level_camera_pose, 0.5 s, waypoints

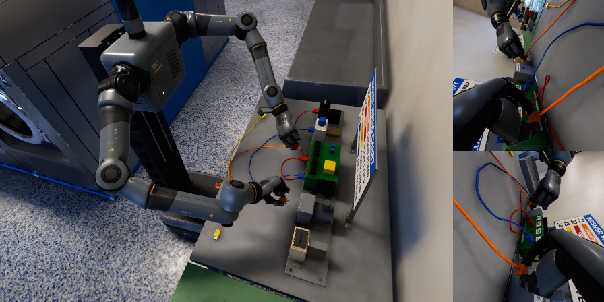R 94 772 451, 57 80 -18, 50 -16 85, 4, tips 15 32 123, 25 59 125, 6 45 63, -14 43 57. L 179 771 693, 55 80 -24, 18 16 97, 3, tips 16 -33 123, 25 -61 124, 6 -45 63, -14 -43 57. Camera 844, -9 74 66, 99 13 0
R524693363557580482550484585004t500500500i500500500m500500500r500500500 L545693423555580476518516597003t500500500i500500500m500500500r500500500

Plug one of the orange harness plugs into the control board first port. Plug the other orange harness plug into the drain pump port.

R528695361557580482550484585000t504508498i499492497 L549695419555580476517517597000t503492498i499509497
